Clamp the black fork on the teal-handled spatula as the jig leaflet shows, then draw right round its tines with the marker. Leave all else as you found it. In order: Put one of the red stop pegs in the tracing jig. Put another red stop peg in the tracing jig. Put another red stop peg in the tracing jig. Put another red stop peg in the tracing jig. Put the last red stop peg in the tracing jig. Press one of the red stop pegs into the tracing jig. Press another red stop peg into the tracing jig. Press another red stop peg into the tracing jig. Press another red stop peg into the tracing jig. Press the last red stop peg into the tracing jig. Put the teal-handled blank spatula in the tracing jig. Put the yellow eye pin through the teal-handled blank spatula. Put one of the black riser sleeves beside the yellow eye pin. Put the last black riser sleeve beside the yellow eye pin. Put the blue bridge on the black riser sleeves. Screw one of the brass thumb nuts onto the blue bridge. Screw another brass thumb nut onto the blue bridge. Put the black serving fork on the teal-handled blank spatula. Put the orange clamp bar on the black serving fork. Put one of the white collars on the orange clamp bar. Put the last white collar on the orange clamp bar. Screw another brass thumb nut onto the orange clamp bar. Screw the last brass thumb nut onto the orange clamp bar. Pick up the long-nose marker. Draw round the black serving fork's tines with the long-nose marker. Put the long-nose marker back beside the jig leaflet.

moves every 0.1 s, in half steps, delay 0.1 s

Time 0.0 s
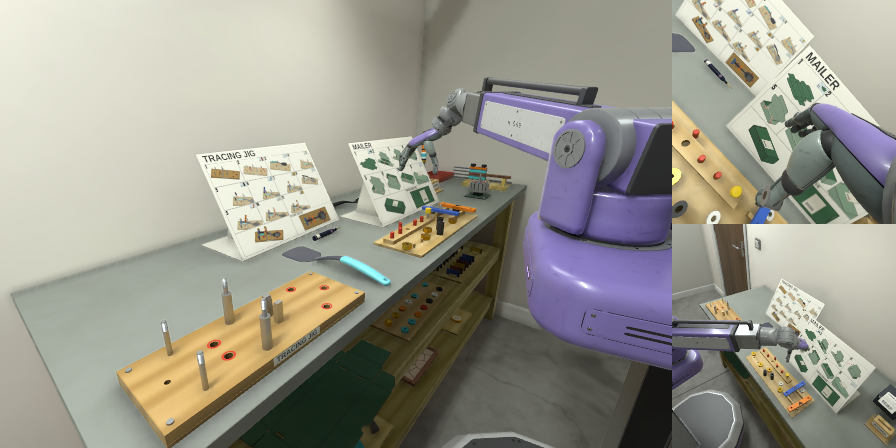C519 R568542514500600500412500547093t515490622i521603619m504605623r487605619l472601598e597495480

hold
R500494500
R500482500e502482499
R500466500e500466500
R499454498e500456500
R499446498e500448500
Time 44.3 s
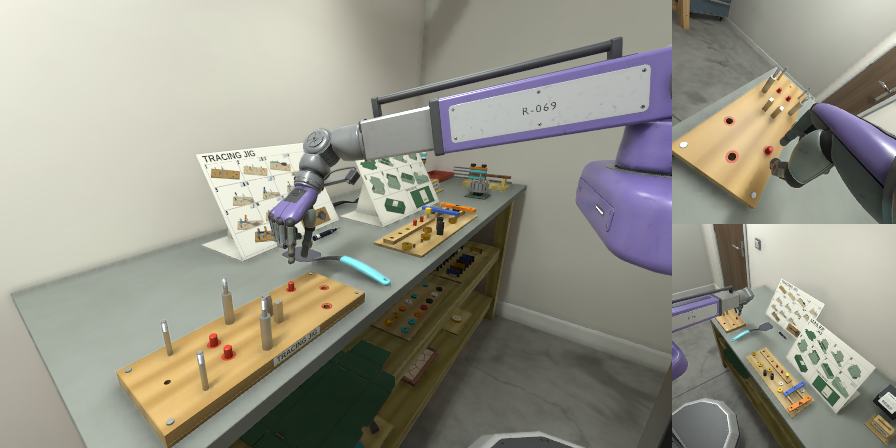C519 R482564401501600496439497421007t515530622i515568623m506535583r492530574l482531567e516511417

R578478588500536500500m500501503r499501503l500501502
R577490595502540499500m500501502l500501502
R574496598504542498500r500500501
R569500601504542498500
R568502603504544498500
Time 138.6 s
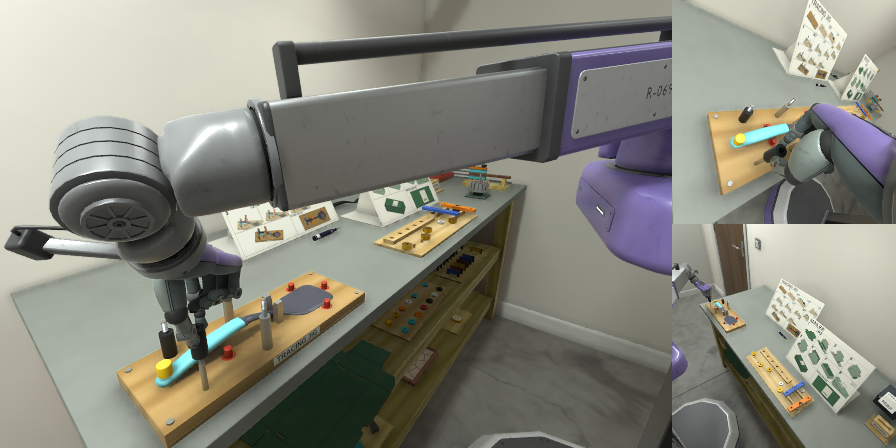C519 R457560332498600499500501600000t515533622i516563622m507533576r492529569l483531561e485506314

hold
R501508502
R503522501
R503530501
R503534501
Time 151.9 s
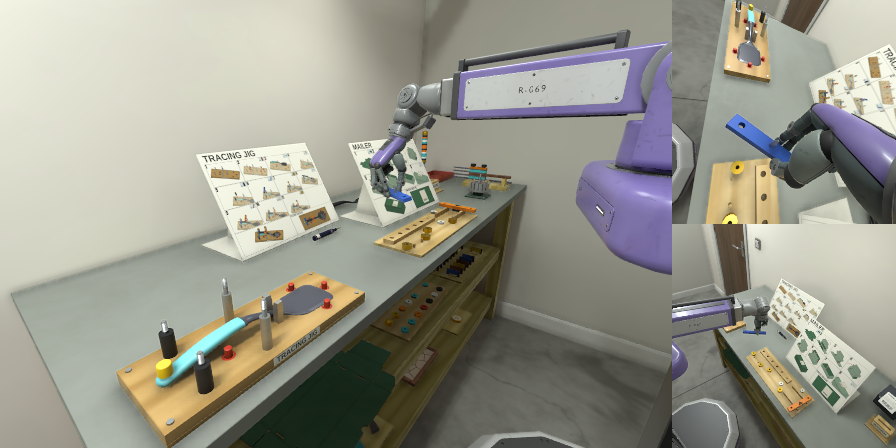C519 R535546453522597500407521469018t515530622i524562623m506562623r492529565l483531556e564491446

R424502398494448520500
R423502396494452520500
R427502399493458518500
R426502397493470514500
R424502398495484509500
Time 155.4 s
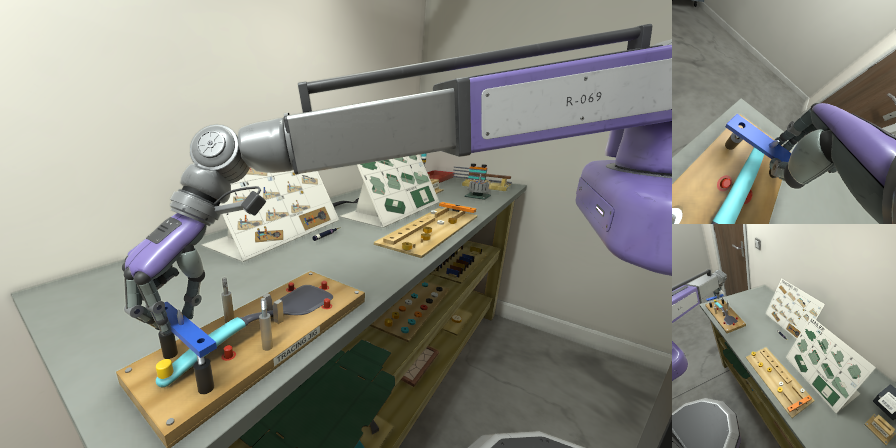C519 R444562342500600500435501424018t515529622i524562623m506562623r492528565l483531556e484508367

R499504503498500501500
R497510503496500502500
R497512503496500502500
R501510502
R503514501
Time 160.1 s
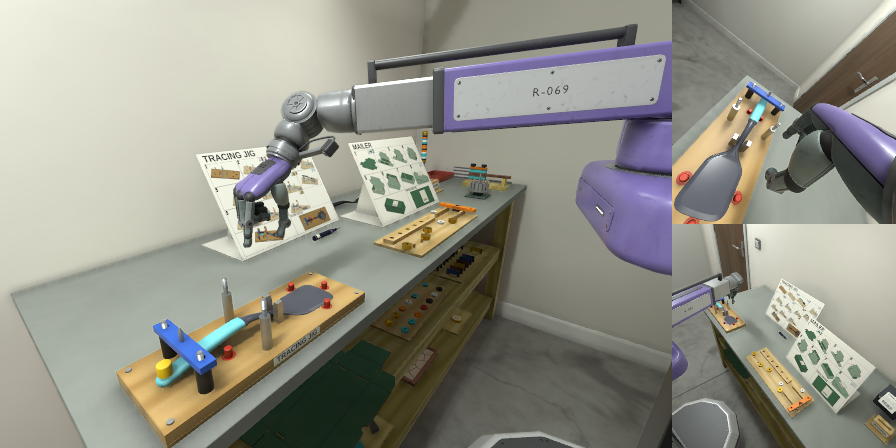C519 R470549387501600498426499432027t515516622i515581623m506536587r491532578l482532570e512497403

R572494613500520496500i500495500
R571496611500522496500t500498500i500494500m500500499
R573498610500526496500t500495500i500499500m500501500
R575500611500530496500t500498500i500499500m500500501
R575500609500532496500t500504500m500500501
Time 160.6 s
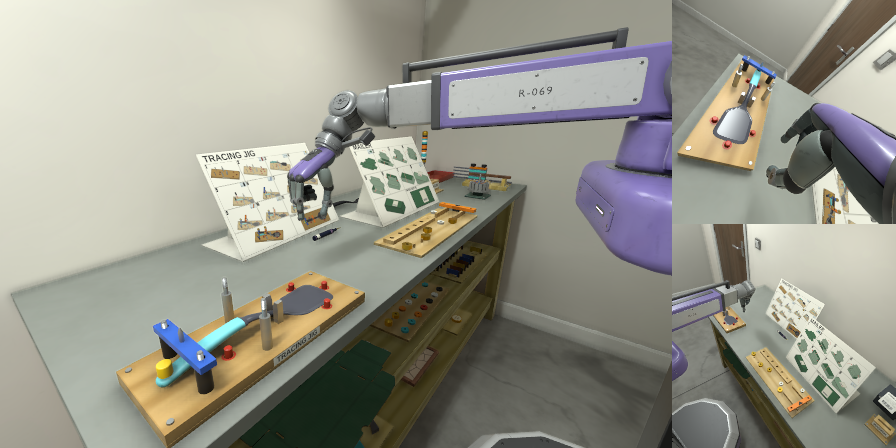C519 R489548416503600496414501448022t515518622i515573623m506536586r491532578l482532570e531495424

R575502609500534496500t500505499i500496500m500499499
R579502609500538496500t500502500i499500500m500500499
R581502609501538497500t500501500i500499500
R582502606501540497500i500502500m500500501
R581502604502540499500t500501500i500501500
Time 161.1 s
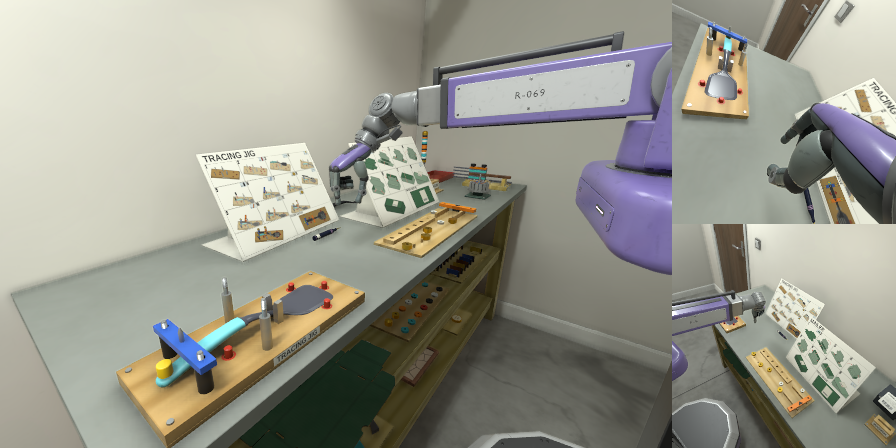C519 R510548445505600494403503478019t515521622i515573623m506536586r491532578l482532570e552495440

R584502601502540499500
R587500602502540499500
R589500598504538500500
R592500595504534500500
R597498590504532500500
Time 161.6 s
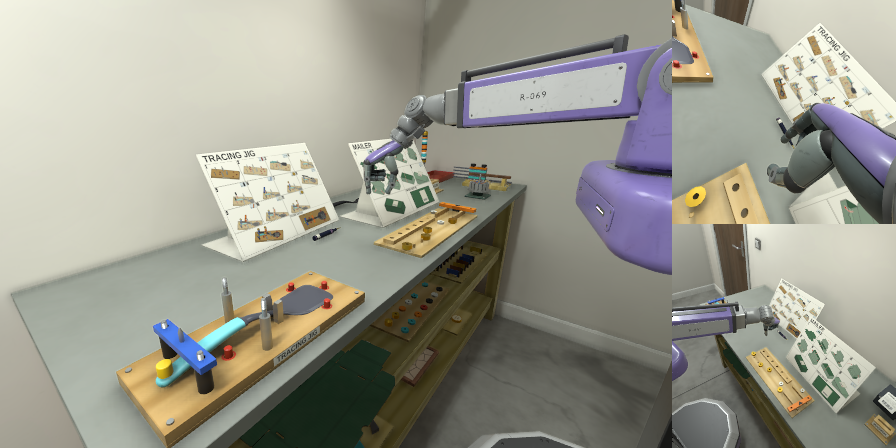C519 R532548471502600493401503514019t515521622i515573623m506536587r491532578l482532570e573496453

R599494585506530499500
R605492578506526499500
R609490572506522499500
R613490564504520498500
R618494555504516498500
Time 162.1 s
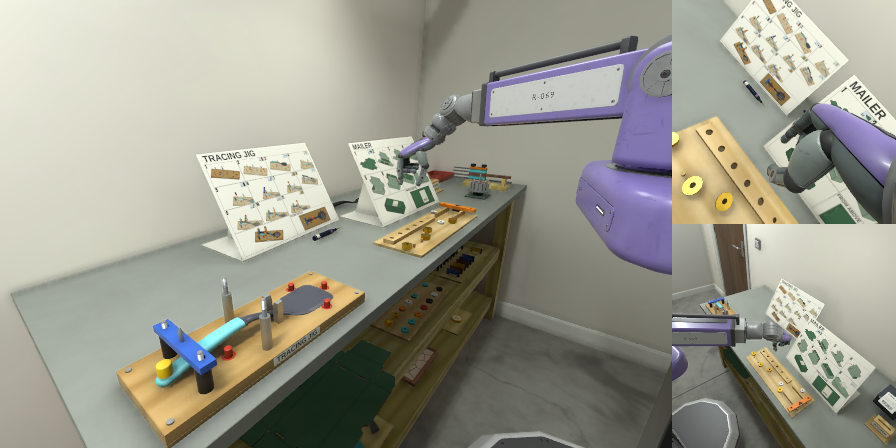C519 R559547493499600497408500539019t515521622i515573623m506536587r491532578l482532570e595495464

R623506546504514498500
R620522534504512498500
R604552522504508498500
R584582513
R553598505501502497500
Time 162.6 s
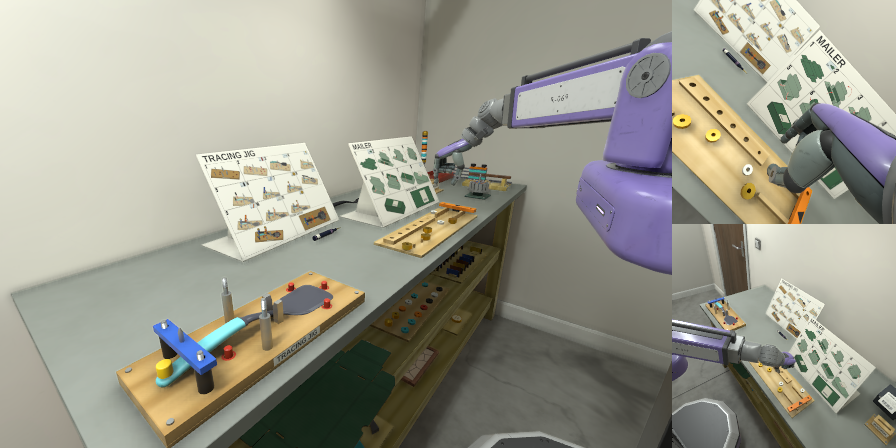C519 R590552503499600499413499549019t515521622i515573623m506536587r491532578l482532570e619499469

R525596502
R509574500
R504546500
R502522499
hold
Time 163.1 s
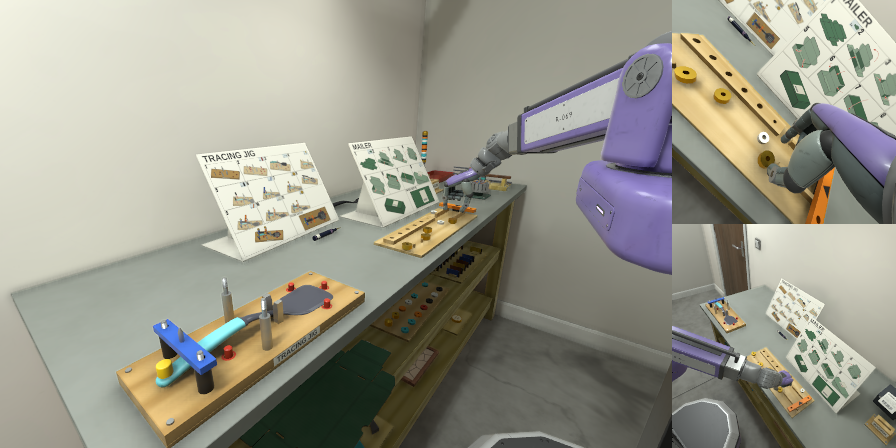C519 R598573504500600500413500550019t515521622i515573623m506536587r491532578l482532570e625516470

R499500498
hold
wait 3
R497500499
hold
R499500498
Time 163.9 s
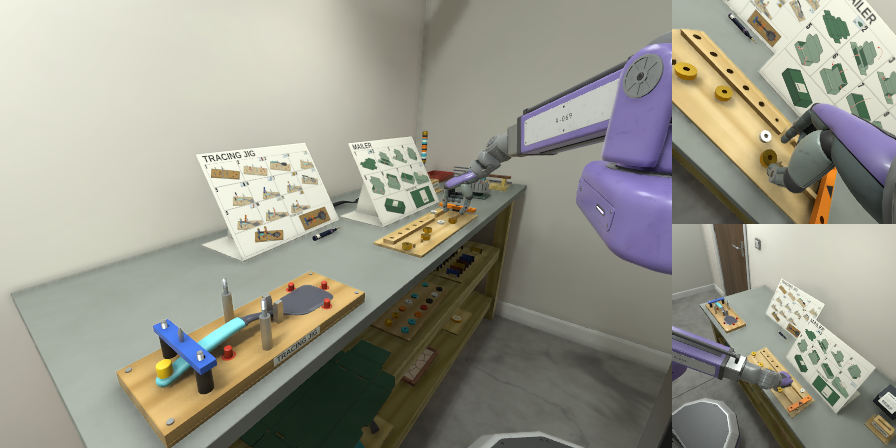C519 R598574504500600500413500550019t515521622i515573623m506536587r491532578l482532570e624517470

R499500498
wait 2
R502508499500502500500
R502518499
R502526499
R502526499t500502500i500498500
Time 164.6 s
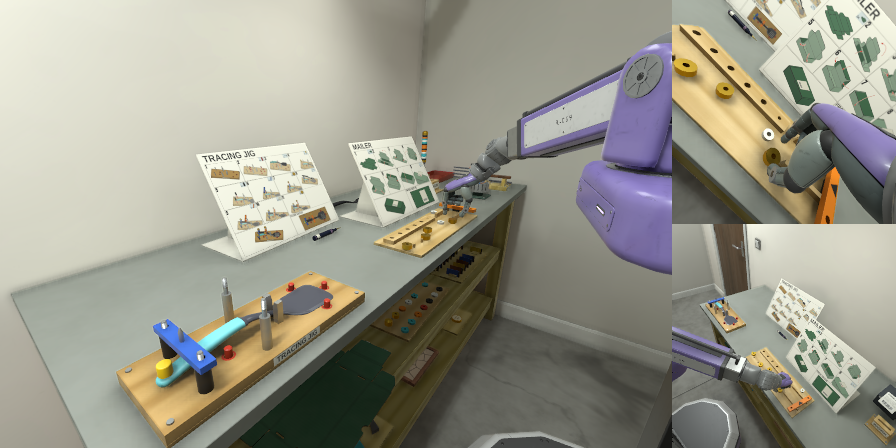C519 R598577504500600500414500551019t515521622i515573623m506536587r491532578l482532570e624519469

R502524499t500505500i500495500
R500520500i500495500
R499512498t500505500i500494500
R499504498t500504500i501494499
Rt500504500i501494499
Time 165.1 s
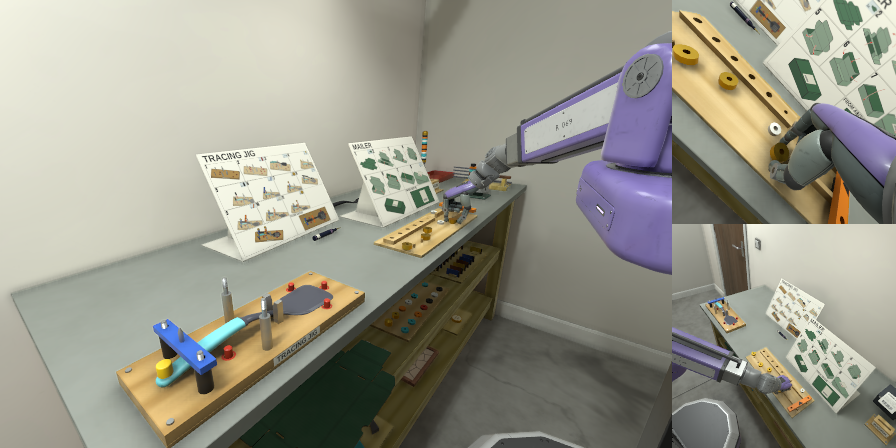C519 R598582504500600500414500551011t515526622i515568623m506536587r491532578l482532570e625523470

Rt500503499i500497500m500500499
Rt501508498i501493499m500499497r500499496l501500498
Rm500498496l502499496
Ri501492499m500498496r500499496
Rt501507498m500498496r500499496l502499496
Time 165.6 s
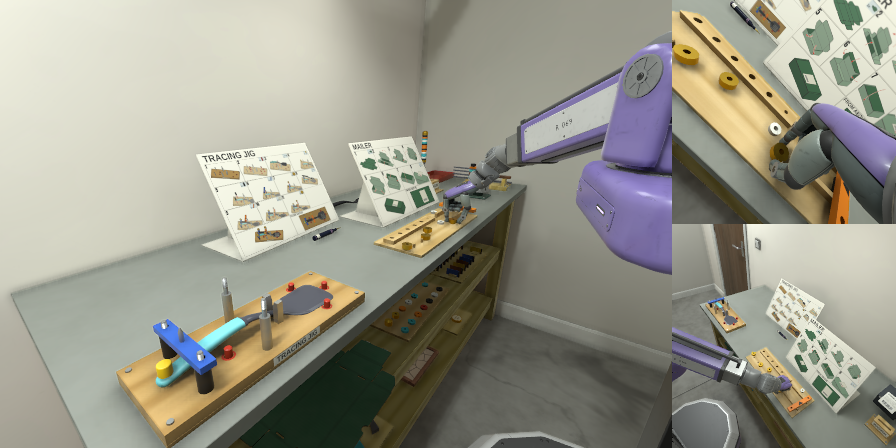C519 R598582504500600500414500551008t515527622i516566623m506535584r492531575l483531567e625523470

R500496500m500498496r500499496l501499496
R500482500m500499496r500499496
R497462499t501508498m500499496r500499496l501500497
R488432499m500499496r500499496
R477408497
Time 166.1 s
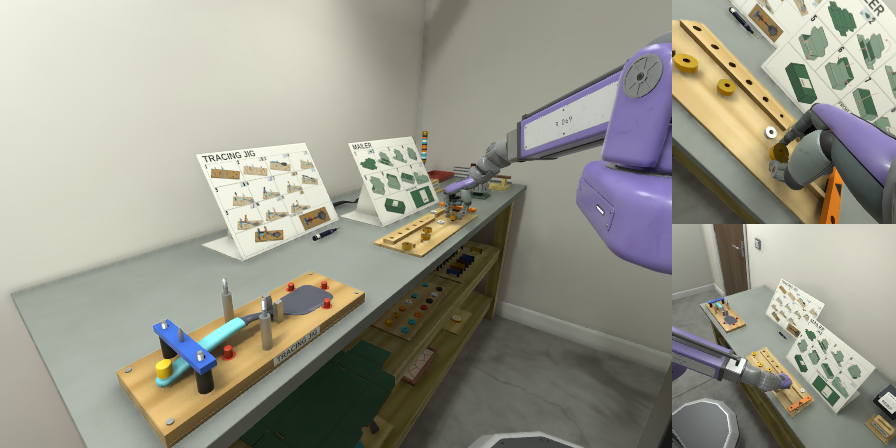C519 R598577504500600500414500551007t515527622i516565623m506533578r492529570l483530561e624520469

R450404491500498500500m500500497r500500496l500501499
R423420484500494500500
R401450474498490501500
R385478463498488501500m500500498r500500497l501500500
R380498452496484502500
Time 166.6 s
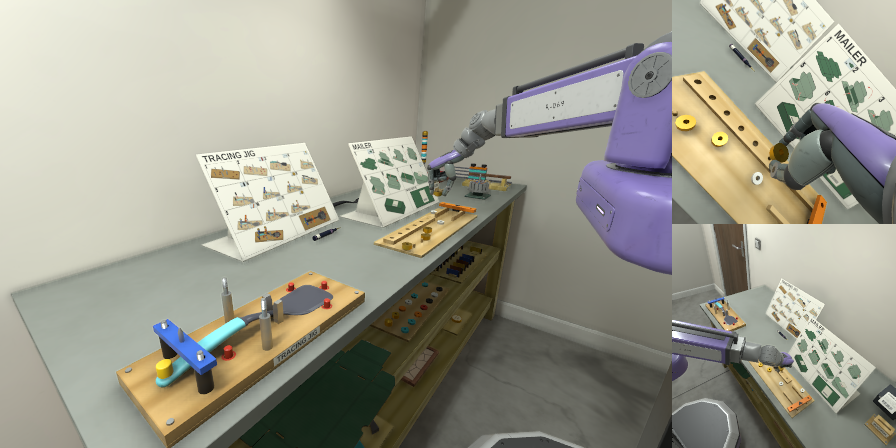C519 R579557500501600499411501546007t515527622i516565623m507532575r492529567l483531559e612503467

R385508444496478502500
R390512435496474502500
R393512427496472502500
R400508417496468502500
R404504411496464502500
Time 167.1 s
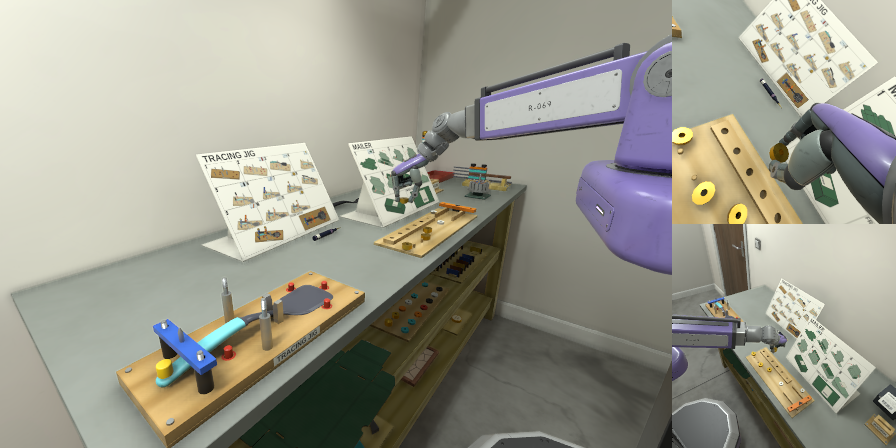C519 R549559483502600497403502526007t515527622i516565623m507532573r492529566l483531558e588504460

R409502407496462500500
R412500405496458500500
R415496402496456502500
R417494397496452502500
R421494395496450502500t502509498
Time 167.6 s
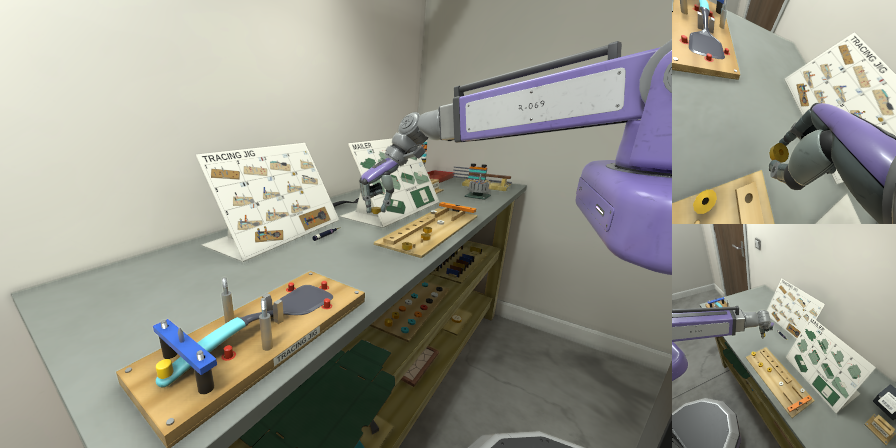C519 R525559458504600495401504488007t515527622i516565623m507532573r492529566l483531558e567504449

R422492397497450503500
R423492396500450504500
R425492395500452504500
R424490393499454503500
R424490393499454503500
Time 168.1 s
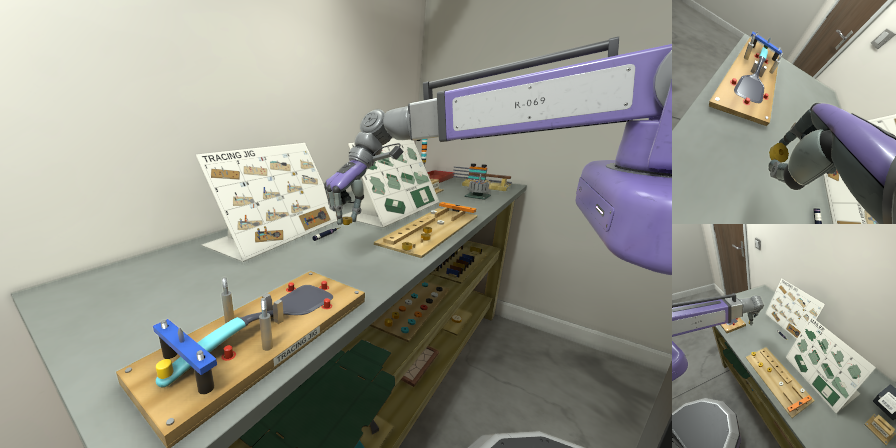C519 R504557430505600498416503446007t515527622i516565623m507532573r492529566l483531558e545503436

R425488395500456504500
R423488394498458505500
R423490396498462505500
R423490396500466504500
R424488398499468503500
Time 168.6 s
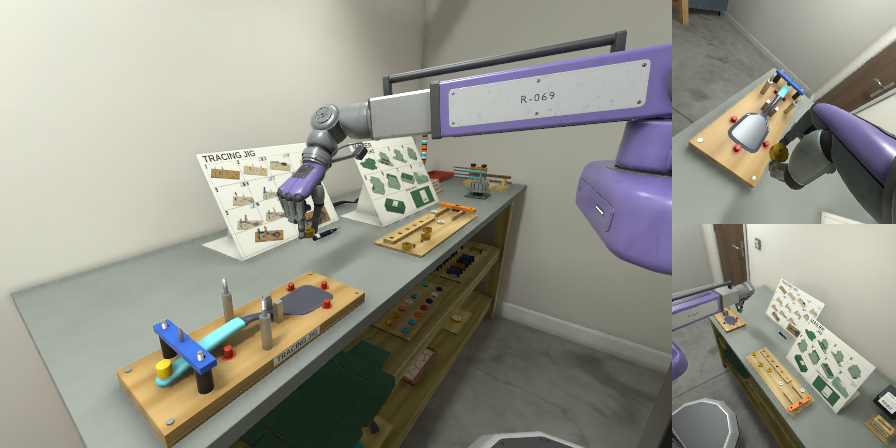C519 R483555402503600500442502419007t515527622i516565623m507532573r492529566l483531558e520501419

R420488398497470503500
R419490400497472503500
R420490402499474503500
R417492401499478503500
R416496404499480503500
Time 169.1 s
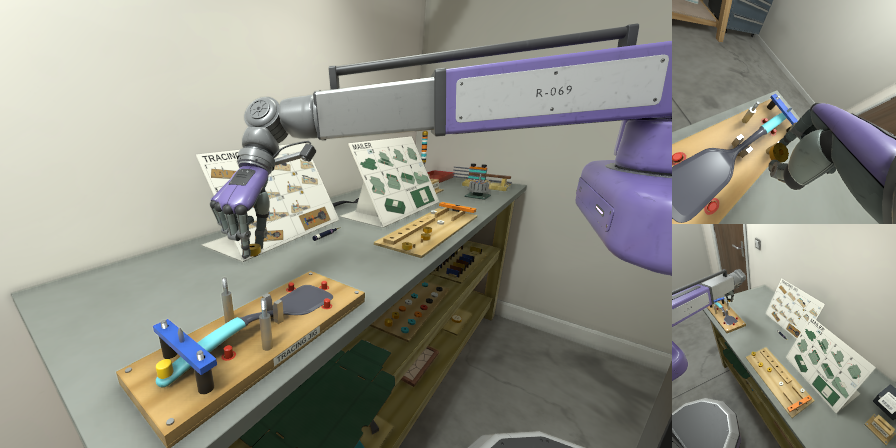C519 R461552375502600501465501406007t515527622i516565623m507532573r492529566l483531558e494499399

R414502405497482503500
R416510408497484503500
R425524419499486503500
R434538431499490503500
R459544457498494501500
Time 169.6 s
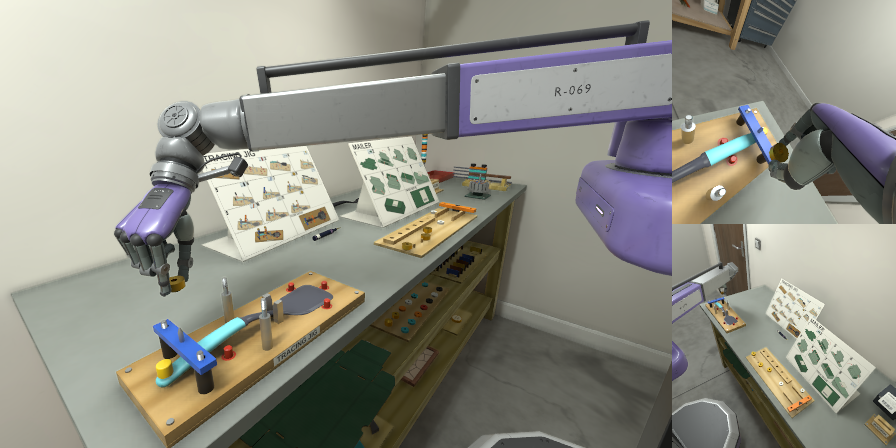C519 R439556351501600501479501402007t515527622i516565623m507532573r492529566l483531558e468502379

R486540482498496501500
R499522498
R503506501
hold
hold
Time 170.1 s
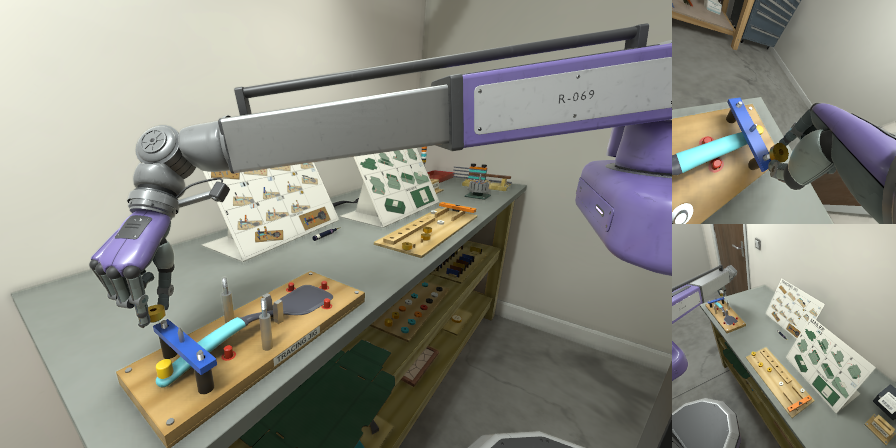C519 R435563347500600500482500402007t515527622i516565623m507532573r492529566l483531558e461509374

R501498502
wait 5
R505496502
R505494502
hold
hold
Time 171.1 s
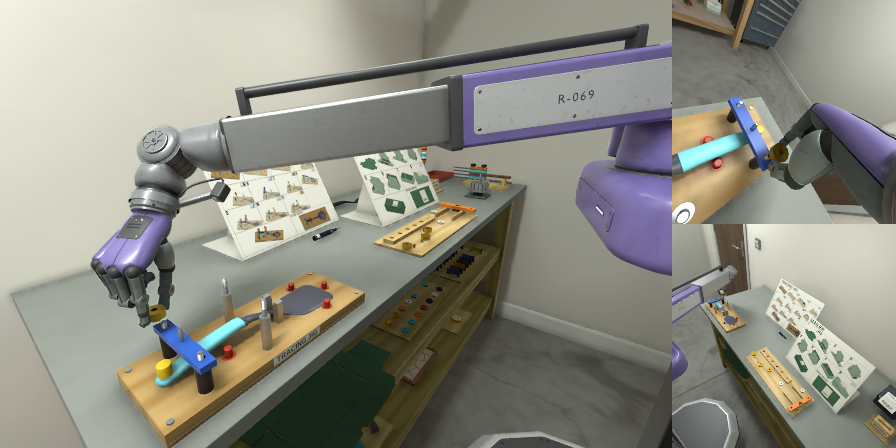C519 R435563347500600500482500402007t515527622i516565623m507532573r492529566l483531558e462509375

R503498501
hold
R506500504
R511500504
R511502506
R511502504
R508504503
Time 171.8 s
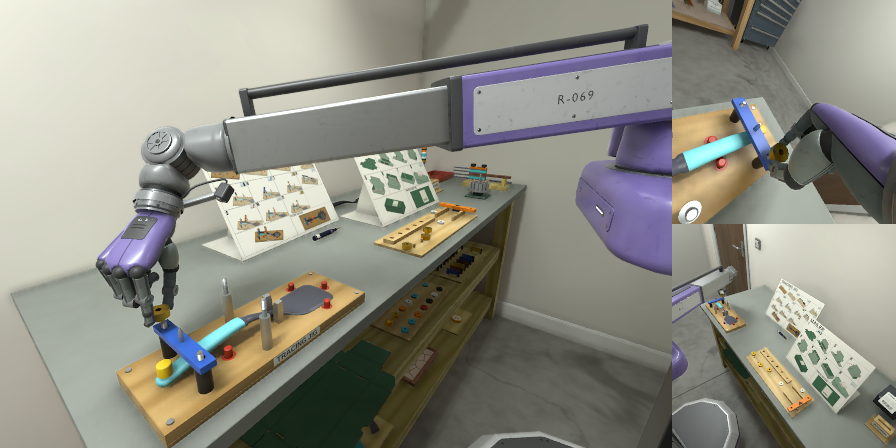C519 R436563348500600500482500402007t515527622i516565623m507532573r492529566l483531558e463510375

R505504502
R503504501
R503504501
R503504501
hold
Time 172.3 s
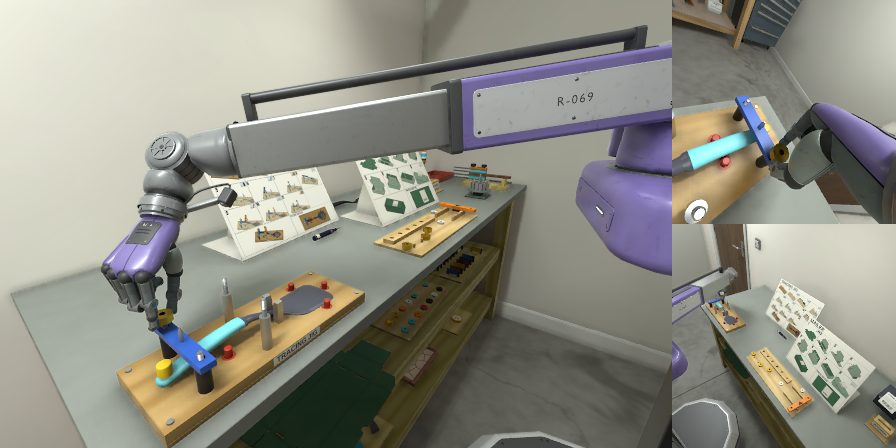C519 R437565348500600500482500402006t516528622i516565623m507532573r492529566l483531558e464511376

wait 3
Rt501504499i500497500r500500499
R501498502t500499500i500499500r500500501l501500500
Ri500501500r499500500l499500500
R503496501t500499500r500500499l499500500
Rt500499500i500501500r500500499l501500500
Rt500498500i500501500l501500500
Rt500495500i500505500m500500501r500500501l501500501
Rt500496500i500506500m500502505r500500504l500500503
R501498502t500498500i500504500m500502506r500500506l500501508
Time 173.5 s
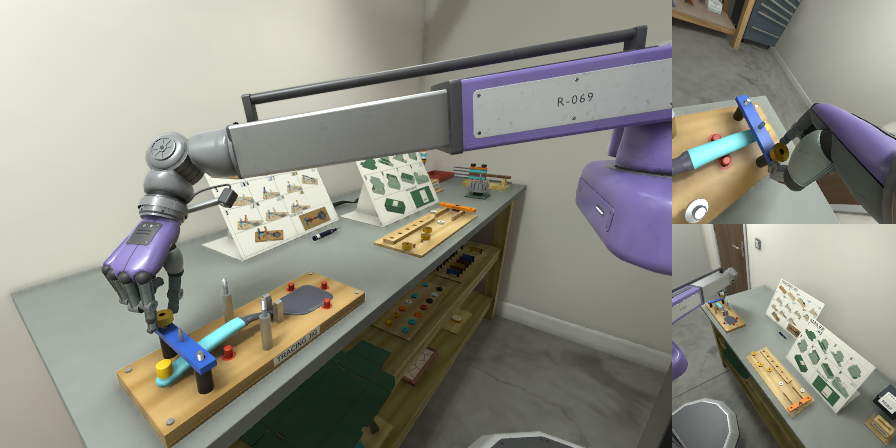C519 R437565348500600500482500402013t516524622i515570623m507533574r492529567l483530558e464511376

R492496512m500501505r499500505l500501506
R482494528501500502500m500501503r499500504
R485494540m500501503r499501503l500500502
R494496542m500501503r500501503l500500502
R513498538i500497500m500501503l500500502
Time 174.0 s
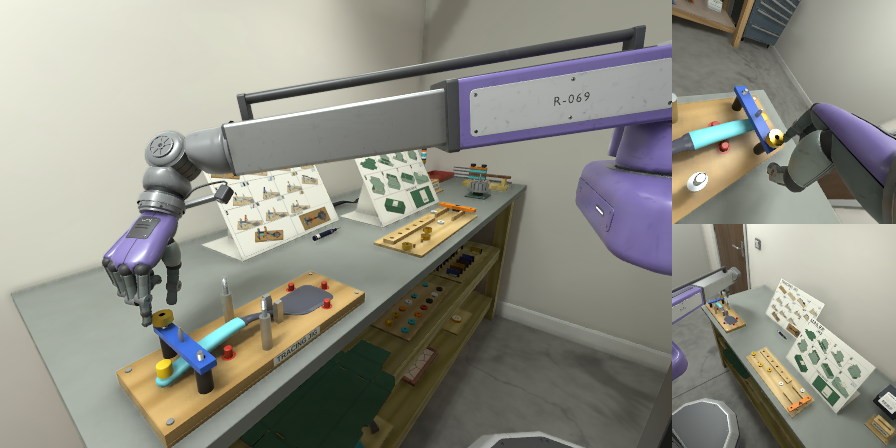C519 R434565354500600500482500402018t516523622i515576623m507535581r491529575l483531565e461511380

R531498530i500494500m500501503r500501502l500501502
R541498513i501494500m500501503r500501502l500501504
R544498491i501496500
R533498476m500500502
R520498465i500501500
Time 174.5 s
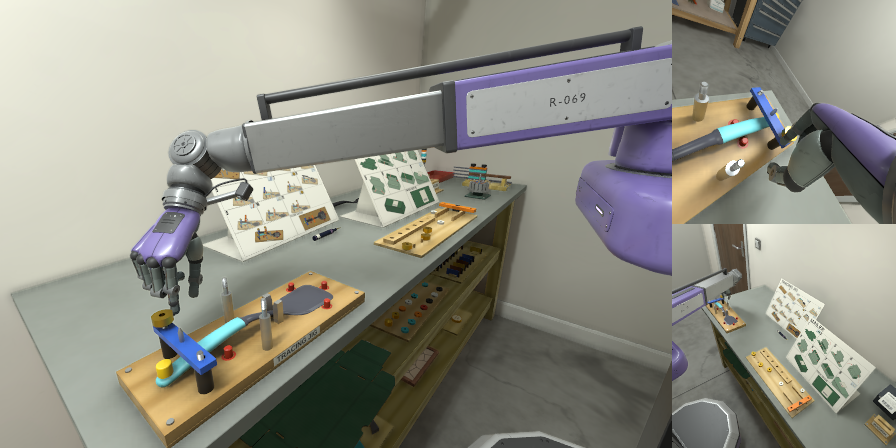C519 R441565358500600500482500402015t516523622i515569623m507536585r492531578l482532569e467511384

R499498463i500504500
R483498466i499506500
R470498481i499508500
R460498498i498509500
R464500518t499500500i498504500
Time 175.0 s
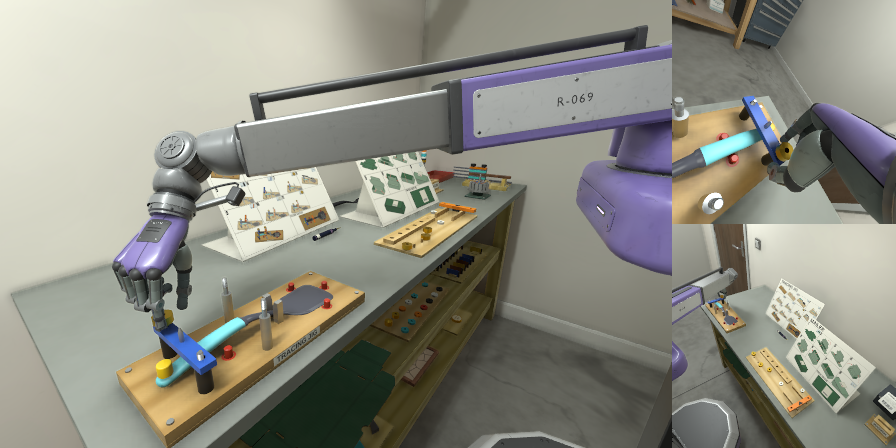C519 R438565350500600500482500402017t516523622i516573623m507536586r492531578l482532570e466511377

R475498533
R495496537i500498500
R514496537i500496500
R529498526i501495500
R541498513i501494500
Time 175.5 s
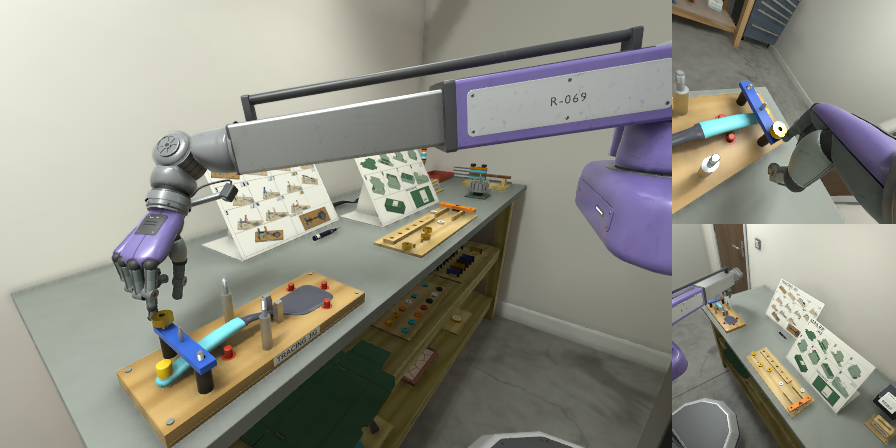C519 R435565358499600500481500402019t515523622i514576623m507536586r492531578l482532570e461511383

R544498491i501496500
R537498475
R518500466
R499498463i500504501
R482498469i500505501
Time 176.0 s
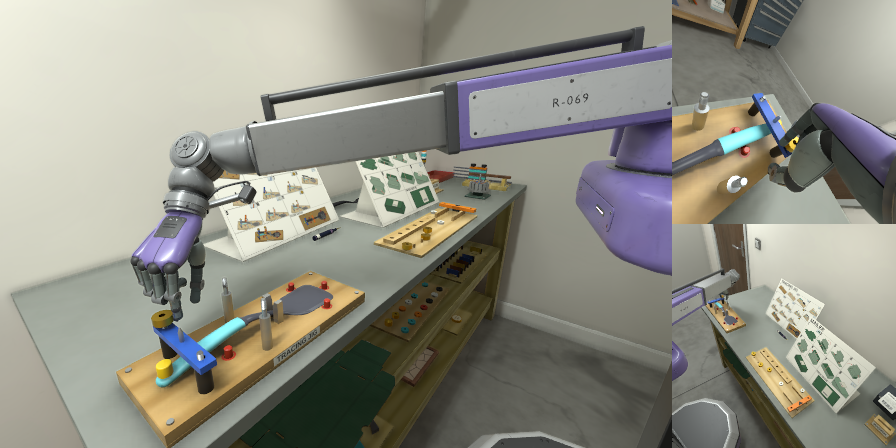C519 R443565354500600500482500402013t515523622i516566622m507536586r492531578l482532570e469511381

R469498479i499508501
R461498500i498509500
R462498519i498504500
R479498531
R495498539i499498499
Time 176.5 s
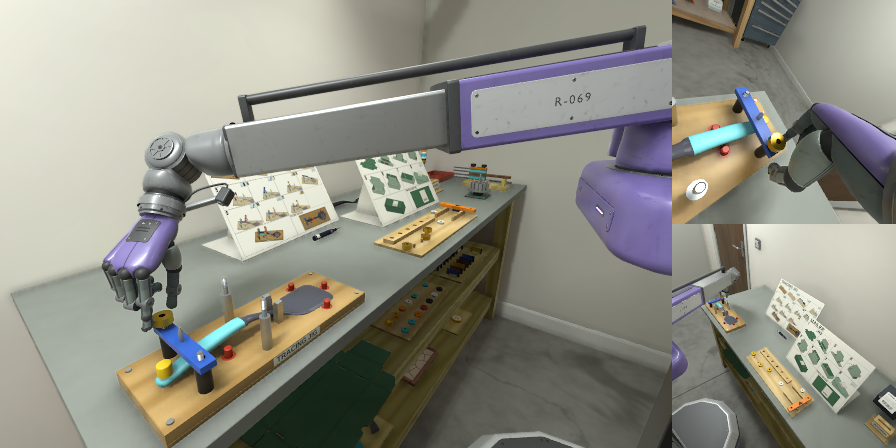C519 R434566352500600500482500402018t515523622i515576623m507536586r492531578l482532570e462511378

R514498536i500497500
R530498528i501494500
R542498510i501493500
R546498491
R534496474
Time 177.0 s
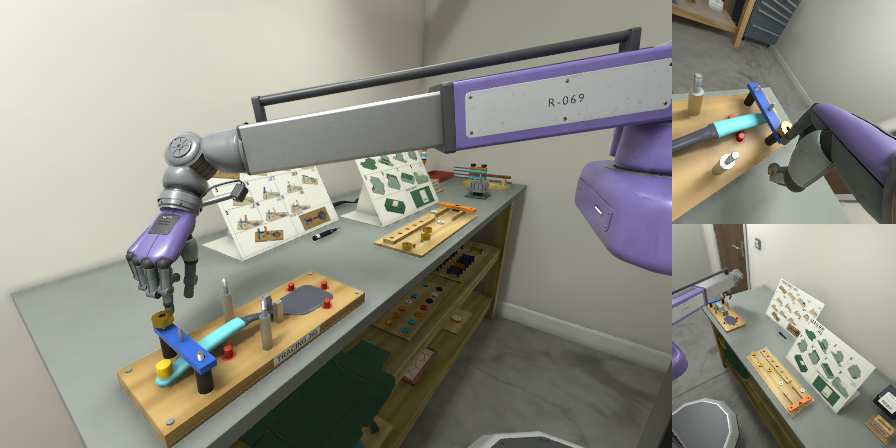C519 R439566359500600500481500402015t515523622i515569623m507536586r492531578l482532570e465511385

R518498466
R499500463i500504500
R483500466i500507500
R468498481i499509500
R460498498i498511501
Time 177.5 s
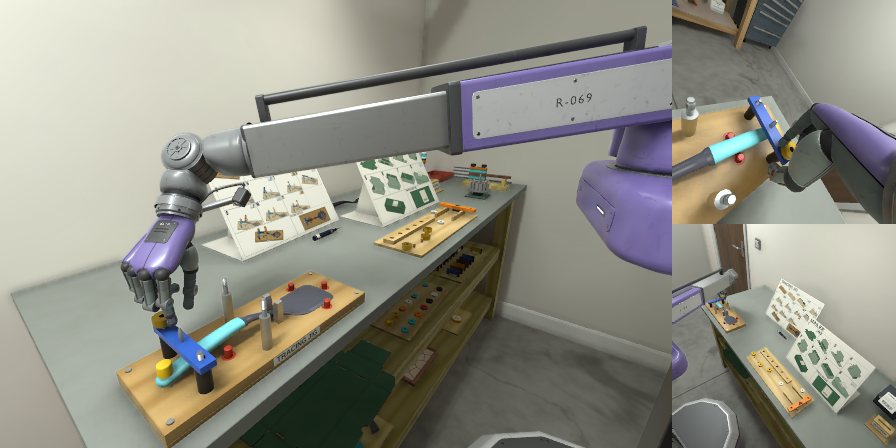C519 R441566350500600500482500402014t515523622i517567622m507536586r492531578l482532570e468512378

R468500506i498505500
R487498506
Ri500498500
R503496501i500496500
hold
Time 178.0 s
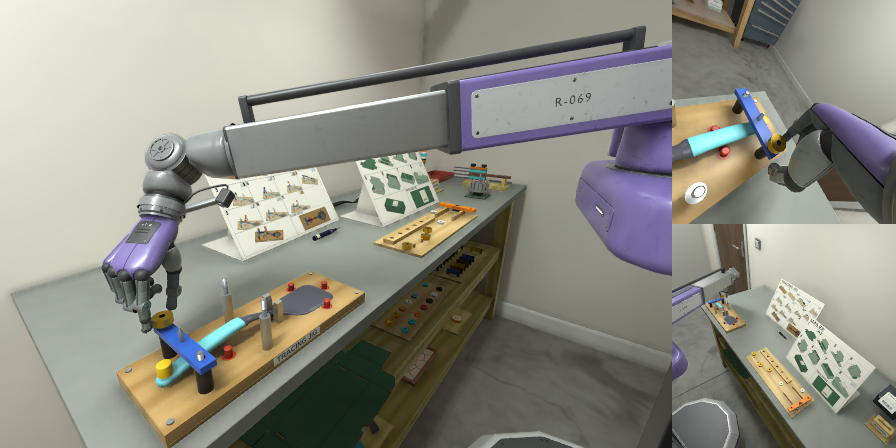C519 R435566351500600500482500402018t515523622i515575623m507536586r492531578l482532570e462512378

hold
R497494517
R495492533
R504494540i500497500
R520496535i501494500
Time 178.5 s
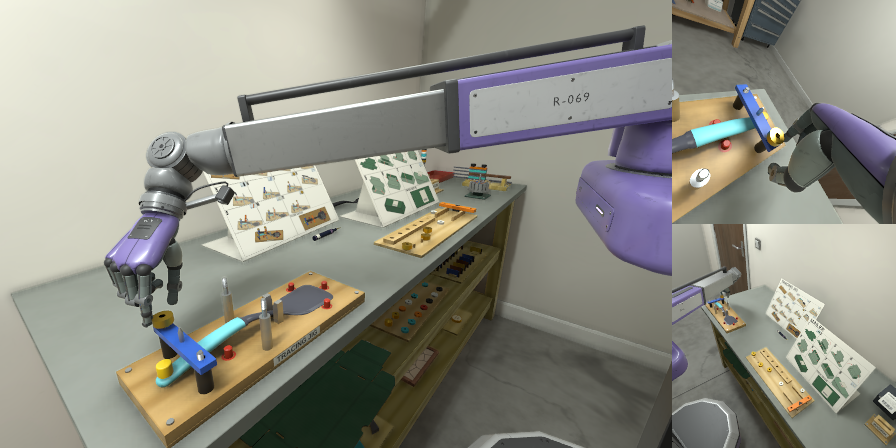C519 R434565355500600500482500402019t515523622i514577623m507536586r492531578l482532570e461511380

R535496520
R545498502i502493500
R540498482
R526498471
R507498466i500503500
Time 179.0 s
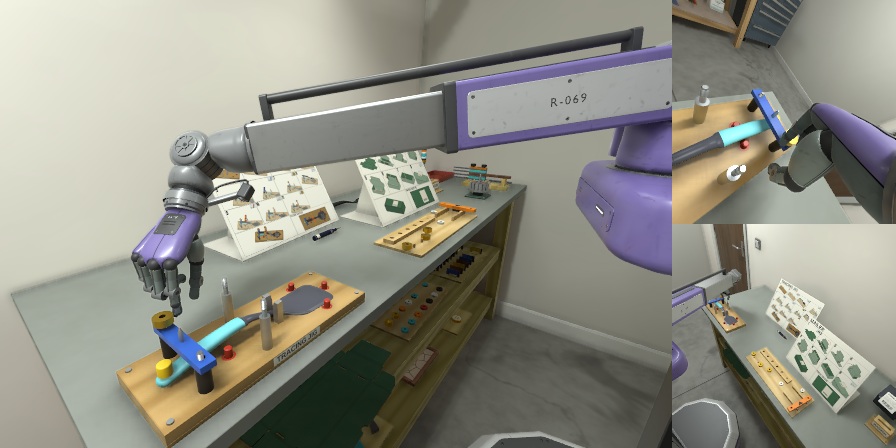C519 R442565356499600500481500402014t515523622i516566623m507536586r492531578l482532570e468511383

R490498467i499506501
R474498476i499506501
R464498492i497509501
R460500513i497506500
R471500528
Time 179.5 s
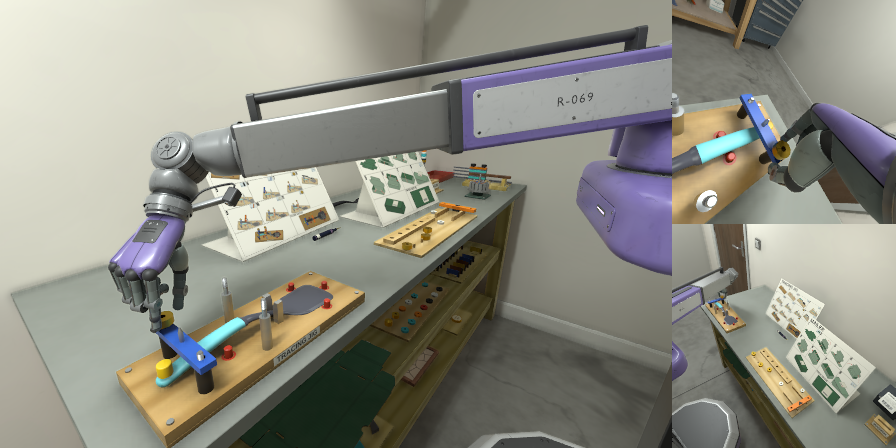C519 R437565350500600500482500402017t515523622i515575623m507536586r492531578l482532570e464511377

R489498535
R508496538i499497500
R526496530i500496500
R538498516i501493499
R546498495
